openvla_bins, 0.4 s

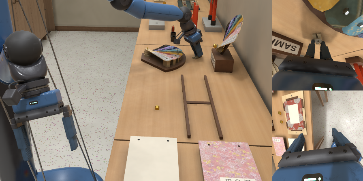R -187 127 721, 23 97 10, -97 23 4, 94. L 310 -189 1656, 41 72 56, -37 -43 83, 21. Base. Camera 1435, 0 -89 -46

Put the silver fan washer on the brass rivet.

128 128 128 128 128 128 255 124 99 113 128 128 128 0 128 128 128
